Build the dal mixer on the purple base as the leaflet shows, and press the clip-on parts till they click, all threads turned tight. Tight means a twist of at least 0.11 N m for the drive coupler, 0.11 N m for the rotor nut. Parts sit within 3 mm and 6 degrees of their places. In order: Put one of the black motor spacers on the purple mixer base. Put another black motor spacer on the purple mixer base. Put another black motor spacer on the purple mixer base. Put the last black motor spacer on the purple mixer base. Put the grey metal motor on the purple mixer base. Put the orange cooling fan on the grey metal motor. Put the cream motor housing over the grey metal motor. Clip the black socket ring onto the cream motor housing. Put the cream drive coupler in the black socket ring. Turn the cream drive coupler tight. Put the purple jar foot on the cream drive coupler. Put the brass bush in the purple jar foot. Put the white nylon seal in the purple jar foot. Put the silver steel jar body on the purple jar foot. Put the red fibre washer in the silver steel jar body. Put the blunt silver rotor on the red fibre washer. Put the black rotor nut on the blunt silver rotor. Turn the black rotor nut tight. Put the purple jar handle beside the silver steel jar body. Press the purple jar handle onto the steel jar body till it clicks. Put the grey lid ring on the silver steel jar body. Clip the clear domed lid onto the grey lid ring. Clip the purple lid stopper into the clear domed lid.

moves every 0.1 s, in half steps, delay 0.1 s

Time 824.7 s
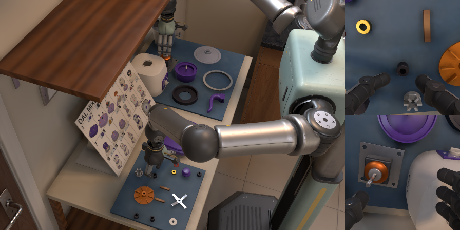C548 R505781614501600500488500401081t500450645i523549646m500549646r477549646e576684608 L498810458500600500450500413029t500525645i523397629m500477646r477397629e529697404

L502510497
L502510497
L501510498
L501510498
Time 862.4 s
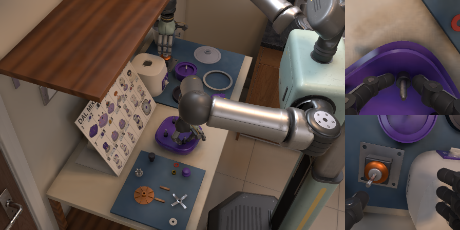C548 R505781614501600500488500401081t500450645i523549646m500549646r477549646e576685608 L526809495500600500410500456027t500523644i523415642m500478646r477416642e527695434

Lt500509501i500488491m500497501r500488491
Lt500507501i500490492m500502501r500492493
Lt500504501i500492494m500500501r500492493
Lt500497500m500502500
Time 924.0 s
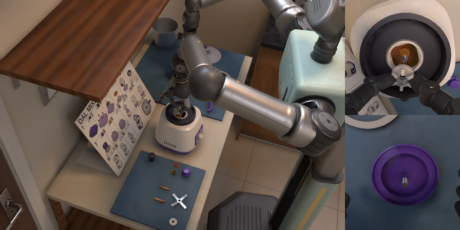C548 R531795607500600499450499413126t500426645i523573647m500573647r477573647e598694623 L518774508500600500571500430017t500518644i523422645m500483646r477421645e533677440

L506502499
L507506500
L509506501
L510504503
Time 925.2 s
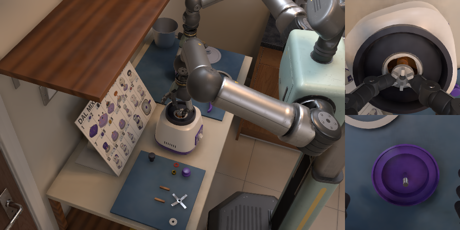C548 R531795608500600499450499413126t500426645i523573647m500573647r477573647e598694623 L520779510500600500571500429017t500519644i523422645m500484645r477421645e532680441

hold
hold
hold
hold
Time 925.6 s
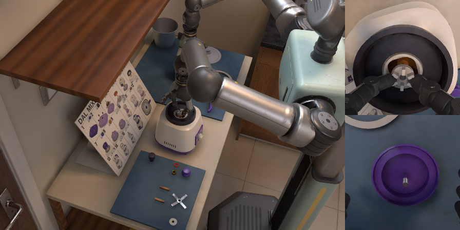C548 R531795608500600499450499413126t500426645i523573647m500573647r477573647e598694623 L520779510500600500571500429017t500519644i523422645m500484645r477421645e532680441

hold
L502498497500544500500
L502498497500590500500
L502500497500606500500e512474514
L502500497500610500500
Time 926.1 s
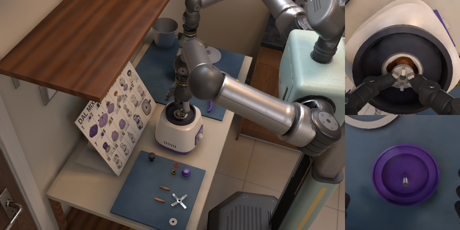C548 R531795608500600499450499413126t500426645i523573647m500573647r477573647e598694623 L520779510500600500526500404017t500519644i523422645m500484645r477421645e533676443

L502500497500610500500e516470516
L501500496500610500500
L501500496500608500500
L503500495500610500500e521470519
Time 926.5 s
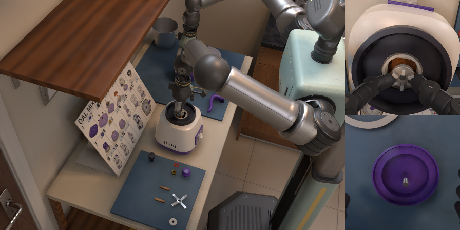C548 R531795608500600499450499413126t500426645i523573647m500573647r477573647e598694623 L520778510501600500448500415017t500519644i523422645m500484645r477421645e537670445

L502500497500610500500
L502500497499608502500
L502500497502606501500
L502500497500608500500
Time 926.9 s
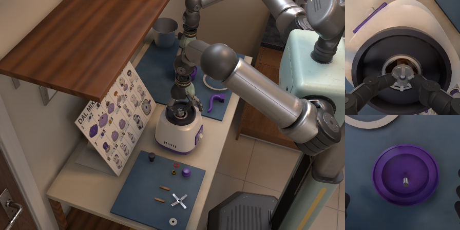C548 R531795608500600499450499413126t500426645i523573647m500573647r477573647e598694623 L520778510501600500402501479017t500519644i523422645m500484645r477421645e541664448

L502500497500610500500e508494513
L502500497502608501500e499504504
L502500497502610501500e498504503
L502500497500608503500e501502506
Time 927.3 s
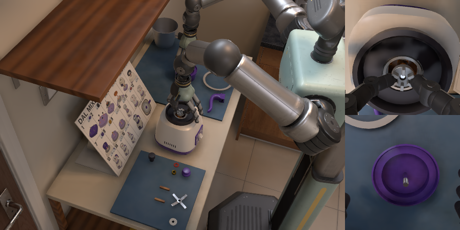C548 R531795608500600499450499413126t500426645i523573647m500573647r477573647e598694623 L520778510501600500418501557017t500519644i523422645m500484645r477421645e542662449

L502498497500610503500e499504504
L502496497500604500500e502500504
L502496497500564500500
L502494497502522501500
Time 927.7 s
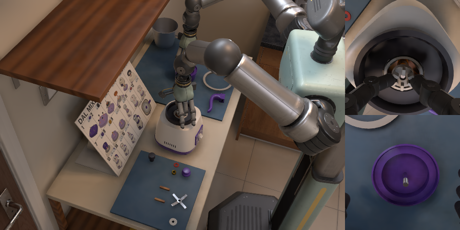C548 R531795608500600499450499413126t500426645i523573647m500573647r477573647e598694623 L520778510501600499472501596017t500519644i523422645m500484645r477421645e543662450

hold
L502496497500500500500
hold
hold
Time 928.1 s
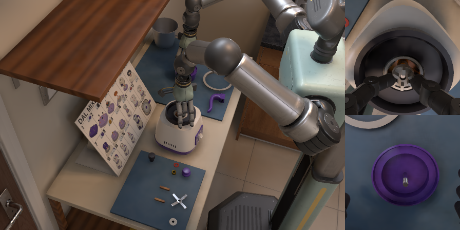C548 R531795608500600499450499413126t500426645i523573647m500573647r477573647e598694623 L520778510500600500474501596017t500519644i523422645m500484645r477421645e543662450

L502498497
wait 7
Lt500490496m500517493r500501500
Lt500495498m500508497
L502496497502498501500t500501500m500500501r500499500
Lm500499500r500499500
L502496497500496500500
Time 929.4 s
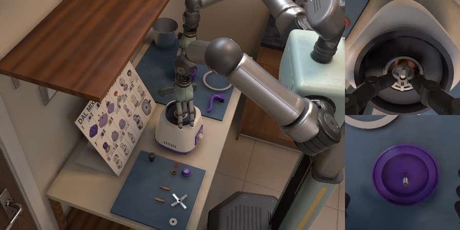C548 R531795608500600499450499413126t500426645i523573647m500573647r477573647e598694623 L520778510500600500473500596020t500520645i523422645m500483646r477421645e543662450

Lt500501500m500499500
L504498498500490500500t500501500i500498499m500498500r500499499
L502498497500458500500t500505500i500496498m500494500r500496498
L502498497500422500500t500507500i500488494m500491500r500487493
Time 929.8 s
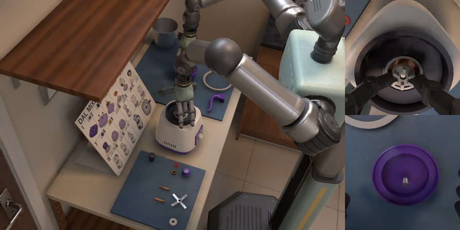C548 R531795608500600499450499413126t500426645i523573647m500573647r477573647e598694623 L521778510500600500465500594023t500522645i523421644m500481646r477421644e542663449

L502498497500404500500t500508499i500486492m500491500r500484490
L502500497500398500500t500505500i500484490m500496501r500485490
L501500498500394500500t500501500i500487491r500488491e483528490
L501498498500394500500i500491493m500501500r500492494
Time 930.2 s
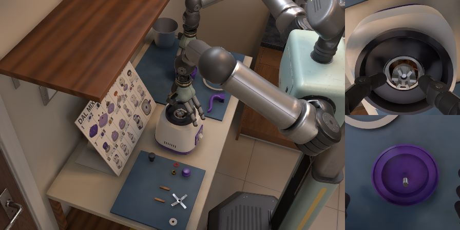C548 R531795608500600499450499413126t500426645i523573647m500573647r477573647e598694623 L521778510500600500412500548039t500529645i523405635m500473647r477404634e537669445

L503498500500396500500m500501500
L503498500500396500500t500499500i500499498r500498498
L501500498500396500500i500496496e488528496
L501500498500396500500i500496496
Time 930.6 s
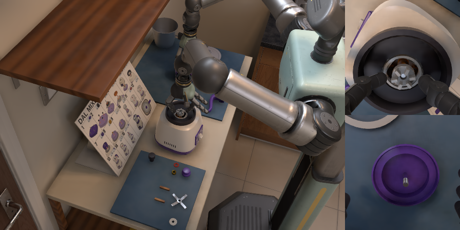C548 R531795608500600499450499413126t500426645i523573647m500573647r477573647e598694623 L521778510500600500402500481037t500528645i523401633m500474647r477398630e535674443

L501498498500394500500
L501498498500394500500
L501500498500396500500e492526501
L501500498500394500500e499504504
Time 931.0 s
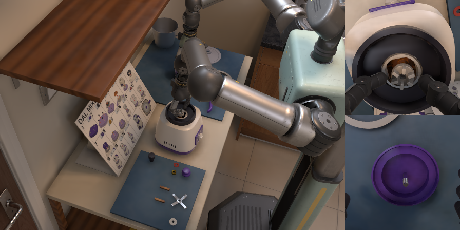C548 R531795608500600499450499413126t500426645i523573647m500573647r477573647e598694623 L521778510500600500444500417037t500528645i523401633m500474647r477398629e532680441

L501498498500396500500i500496496
L504498498500404500500e501500506
L502500497500440500500e505488506
hold
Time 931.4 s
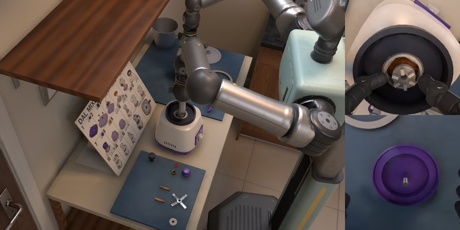C548 R531795608500600499450499413126t500426645i523573647m500573647r477573647e598694623 L520779510500600500517500401037t500528645i523402633m500474647r477398629e532681441

Li500496496
hold
Lt500499500m500502500
Lt500495500m500505500
L504498498500502500500t500492500m500508500
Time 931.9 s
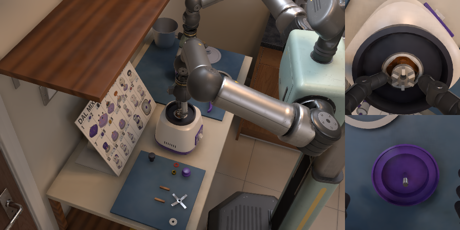C548 R531795608500600499450499413126t500426645i523573647m500573647r477573647e598694623 L520779510500600500526500403034t500527645i523402633m500476647r477398629e532680442

Lt500490500m500505500
L501498498500510500500t500495500m500505500
L501498498500544500500t500499500m500501500
L503500500502582501500t500497499i500496497m500507498r500502502
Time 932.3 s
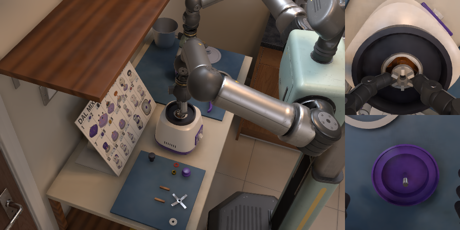C548 R531795608500600499450499413126t500426645i523573647m500573647r477573647e598694623 L520779510500600499512499401023t500521645i523402633m500481647r477398629e533679442

L503500500502602501500t500493497i500499500m500511496r500505504e512474511
L504498498500606500500t500489496i500503503m500516494r500506505
L504500498500610500500t500488496i500507506m500516494r500506505
L502500497500610500500t500488496i500508506m500515494r500506505e516474516
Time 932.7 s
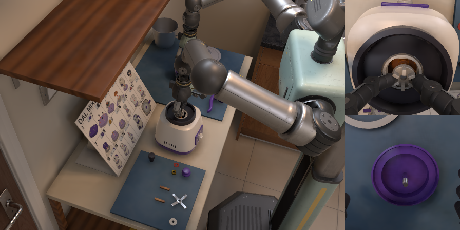C548 R531795608500600499450499413126t500426645i523573647m500573647r477573647e598694623 L521779510500600500438500422018t500521645i523404635m500485645r477403634e535673444

L502500497500608500500t500486495m500516494r500507505
L502500497500610500500i500504503r500507505
L502500497500610500500t500487495r500507504e519472518
L502500497502608501500r500507504
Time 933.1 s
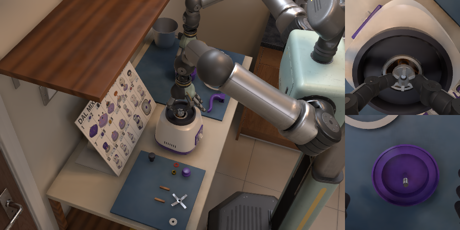C548 R531795608500600499450499413126t500426645i523573647m500573647r477573647e598694623 L521779510501600500400501491018t500520645i523411640m500485646r477411640e539667447

L502500497502610501500r500507504
L502500497502608501500r500507504
L502500497500610503500e509494511
L502500497500608503500e501504506
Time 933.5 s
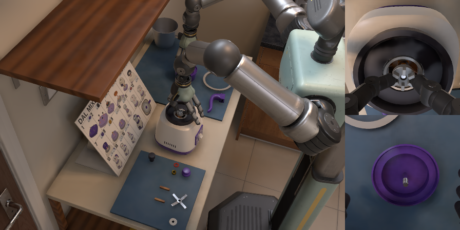C548 R531795608500600499450499413126t500426645i523573647m500573647r477573647e598694623 L521779510501600500419500559018t500520645i523411640m500484646r477418644e542662449

L502502497500608500500e498506503
L502502497500608500500e498504503
L502502497502610501500e497504500
L502502497502602501500e492510497
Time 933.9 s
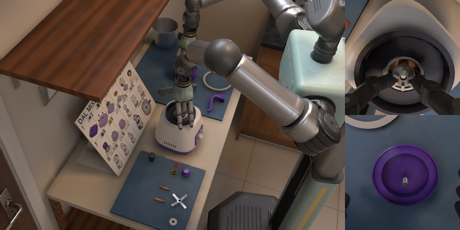C548 R531795608500600499450499413126t500426645i523573647m500573647r477573647e598694623 L520779510500600500497500600018t500520645i523411640m500484646r477420645e542662450

L502500497502564501500
L502500497502522501500
hold
L502500497501500498500
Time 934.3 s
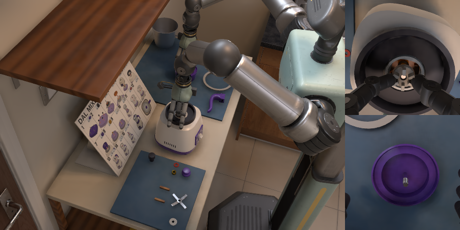C548 R531795608500600499450499413126t500426645i523573647m500573647r477573647e598694623 L520779510500600500525500597018t500520645i523411640m500484646r477420645e542663449

hold
hold
L504502498502498501500t500490497m500512496
L504502498502496501500t500497499m500504499
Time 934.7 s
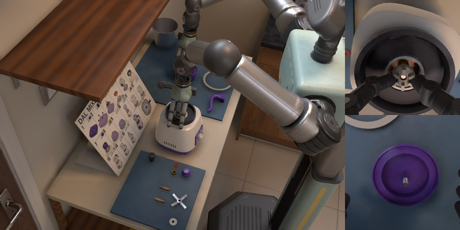C548 R531795608500600499450499413126t500426645i523573647m500573647r477573647e598694623 L520779510500600500526500597018t500520645i523411640m500484646r477420645e542663449

Lt500501500m500499500
L502502497501496498500
Lt500501500m500499500
L502500497500490500500t500501500m500499501
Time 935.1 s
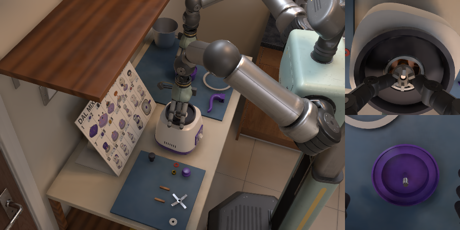C548 R531795608500600499450499413126t500426645i523573647m500573647r477573647e598694623 L520779510500600500524500597020t500522645i523411640m500483645r477420645e542663449

L504500498500454500500t500503500m500496501
L504500498500416500500t500507500i500496497m500491501r500493496
L502500497500396500500i500491493m500489501r500487492
L501498498500390500500t500504500m500491501r500483489
